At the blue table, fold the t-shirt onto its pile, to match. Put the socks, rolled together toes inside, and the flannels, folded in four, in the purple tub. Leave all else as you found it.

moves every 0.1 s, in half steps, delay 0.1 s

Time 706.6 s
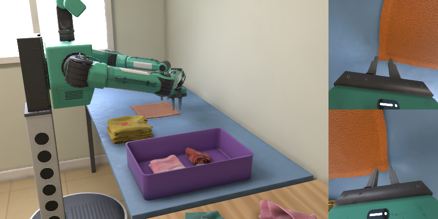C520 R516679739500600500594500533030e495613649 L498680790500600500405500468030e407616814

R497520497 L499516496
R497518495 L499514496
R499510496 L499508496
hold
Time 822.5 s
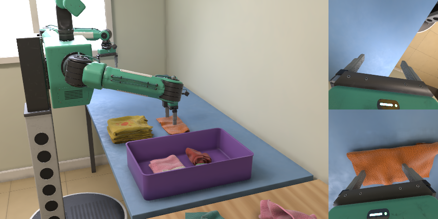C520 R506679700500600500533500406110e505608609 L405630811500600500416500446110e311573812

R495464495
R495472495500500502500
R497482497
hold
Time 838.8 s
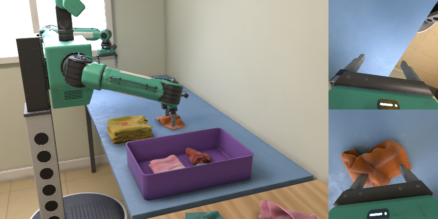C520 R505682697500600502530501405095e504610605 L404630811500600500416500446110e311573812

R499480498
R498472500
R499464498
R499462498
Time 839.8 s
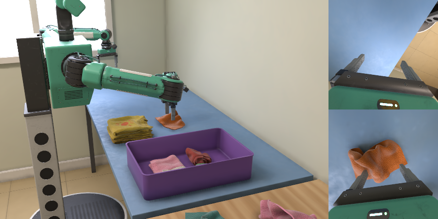C520 R505673697500600500530500405096e505606605 L405630811500600500416500446110e311573812

R499490494500490500493 L522504470500502500485
R501486494500486500500 L528506461500504500500
R501484494500484500496e502486499 L531506458500504500490
R502484492500484498500e503484497 L533506457500504500500
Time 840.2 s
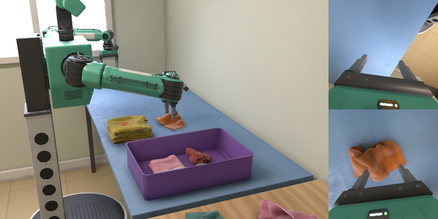C520 R505671696500600500538500408085e505604604 L409632805500600500415500447086e318577816

R500484492500484498495e502486492 L534508455500504500489
R500484490500482500500 L536510451502504500500
R502482490500480500494 L541510450502506499488
R502484490500478500500 L542512446500506498500
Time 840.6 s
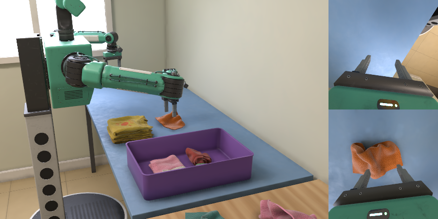C520 R506668694500600500550500414074e505601602 L418634795500600500414500450064e330583822

R500484490500478500494 L542512446500506500487
R500486490500476500500 L544514445500506500500
R500486490500476500494 L547516443500506500486
R502490490500476500500 L548516444500506500500
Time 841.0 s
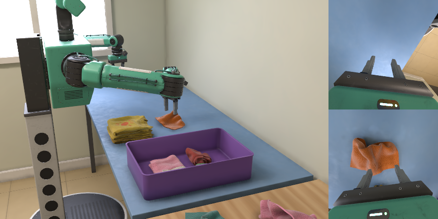C520 R506665693500600500565500424062e505600601 L427637783500600500411500454038e348592827

R503492488500474500496 L548516444500506500500
R501494486500470500500 L548518444500506500500e594536502
R501496486500468500496 L550518444500506498500e594532496
R503500486500466500500 L553518443500508498500e593536491
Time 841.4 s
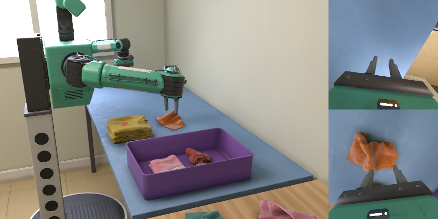C520 R507664691500600500579500439054e505599598 L438641771500600501409500458035e368601827

R504500484500466500496 L553522443500508500497e594542484
R504500482500464500500 L555524443500506500500
R504500482500464500497 L555524443500506500500
R502502484500464500500e499494487 L554522445500506500500
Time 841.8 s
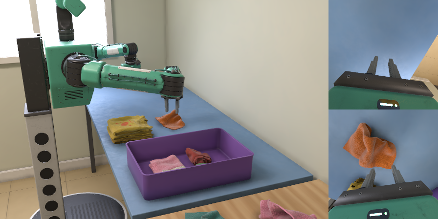C520 R508664688500600500593500463047e505598596 L451647759500600501407500463032e388609823

R502502484500464500496e499494487 L554524447499506498500
R502502484500464500500e498498489 L553526449499506498500
R502502484500464500496e498498489 L551526451500508500500
R503502486500464500500 L549526452500508500500
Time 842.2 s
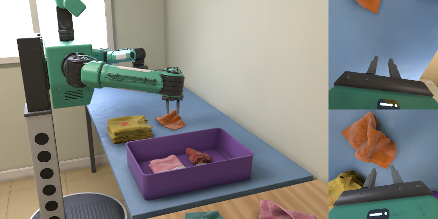C520 R509665684500600500599500489039e505597593 L463652748500600500405500467032e404615816

R503502488500466500497 L546526453500506498500
R500502490500466500500 L543526457500506498500
R500502490500466498497 L538526460500506500500
R499502494500468498500 L534526463500506500500
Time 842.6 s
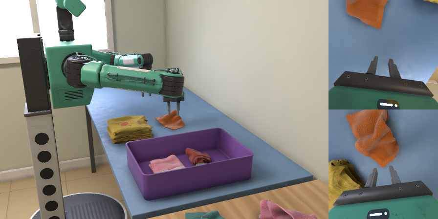C520 R509666682500600500599500516033e504597591 L473659738500600500404500472032e416620808

R499504496500468500500 L531526464500506498500
R498506500500472500500 L528526468
R498508500500476500500 L525526471498504500500
R498512500500478500500 L523524473
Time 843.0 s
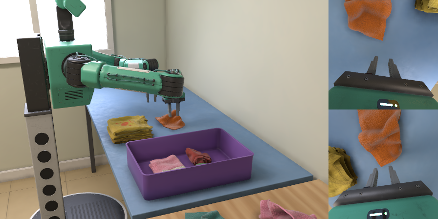C520 R510667681500600500593500538033e504597591 L480665731500600501403500476032e422623802

R498516500500478500500e501504506 L521524474500502500500
R498518500500480500500e501500504 L518524478
R498518500500480500500e501506506 L515524479500502498500
R496520499500482500500 L513524480
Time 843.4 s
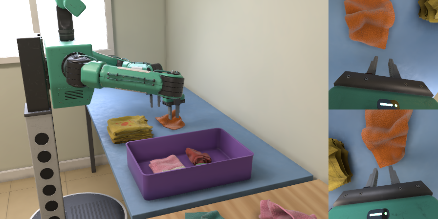C520 R510671681500600500585500553033e504598591 L485671726499600500403499477032e426626797

R496520499500484500500 L512522482500504500500
R498518500500484498500 L512520486
R498516500500484498500 L510518486
R498516500500486500500 L507516487
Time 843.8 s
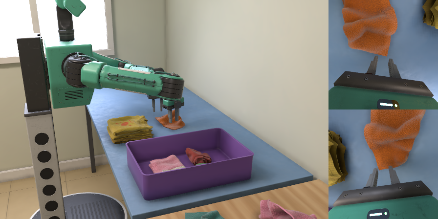C520 R509676681500600500577500563033e504600592 L488676722499600500402499480032e429628793

R498514500500488500500 L504514491500502498500
hold
R498500500 L500500498
R498498500
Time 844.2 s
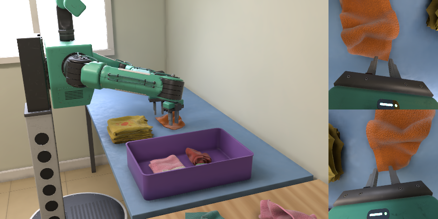C520 R509678681500600500573500568033e504601592 L489678720500600501402500480032e429629792

L498498500
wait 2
L498500501
R498498501
L498498501
hold
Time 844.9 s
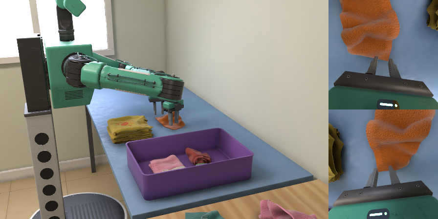C520 R509678681500600500573500568033e504601592 L489679720500600501402500480032e429629792

hold
hold
R498508501 L500508498
R496518501 L501516496
R496522501 L501520496
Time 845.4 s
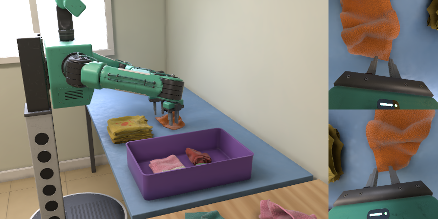C520 R509680682500600500573500568033e504602592 L489680720500600501402500480032e429630791

R498518501 L501520496
R498510501 L500512498
hold
hold
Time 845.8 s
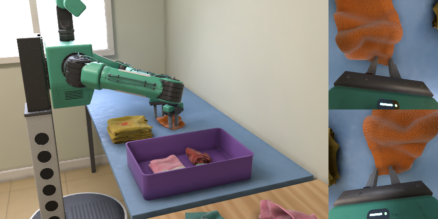C520 R509683682500600500573500568033e504604593 L490683720500600501402500480032e429631791

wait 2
R498500500 L498500500
R498502500 L498502500
R498504500 L498504500
R498504500 L498506500
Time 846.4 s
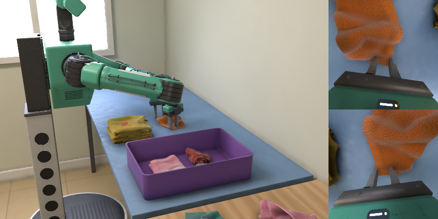C520 R509684682500600500573500568033e504604593 L490684720500600501402500480032e429631791

R498504500 L498506500
R498506500
R500506500500500500492 L500506502500500500493
R501504502 L501506502
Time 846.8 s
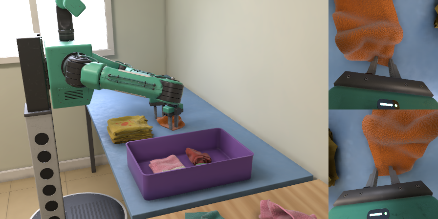C520 R509684682501600501573499568025e504605593 L490684720501600500402501481030e429632791

R503504503500500500495 L503504503500500502490
R503504503 L504504501
R503504503500500500493 L504504501500500500494
R505504505 L506506501
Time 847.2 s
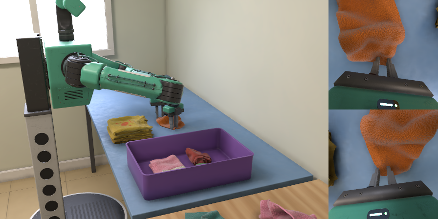C520 R510684683501600501573499568015e504605594 L491684720500600500402500480014e429631790

R503504503498500500494 L503504503500500500495
R503504503 L505504503
R505504503500500500496 L504506501501500502497
R505504503 L504504501
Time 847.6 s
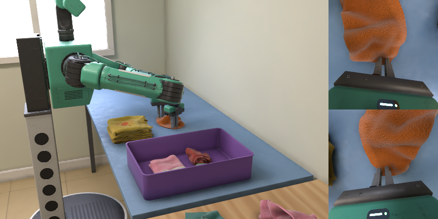C520 R511684684501600500573500568009e504605595 L492684720500600500402500480003e430631790

R503504503 L502504500500500500495
hold
hold
hold
hold
